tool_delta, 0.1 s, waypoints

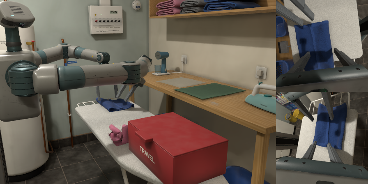R -102 416 1441, -54 84 5, 78 48 40, 48. L -203 441 1545, 10 98 -19, -89 0 -45, 108. Base. Camera 1369, 0 25 97, 100 2 0

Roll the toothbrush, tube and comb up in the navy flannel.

R497496495495502498499 L500500500500499499500 B500500500
